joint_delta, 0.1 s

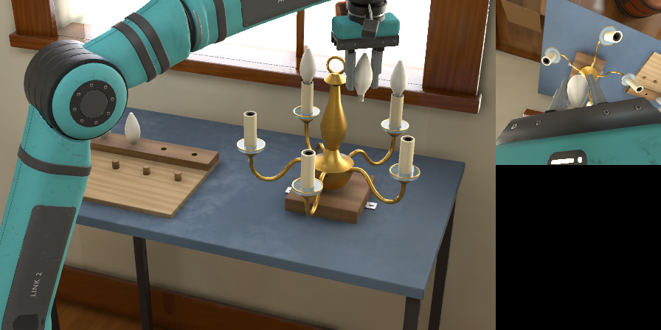R joints 37 17 68 0 95 -66, 666 -461 305, 1 0 -100, -48 88 0, 34. Base. Camera -699 -711 912, 82 28 -49, 32 -95 -1

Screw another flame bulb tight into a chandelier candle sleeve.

R534553447500502399497 B500500500
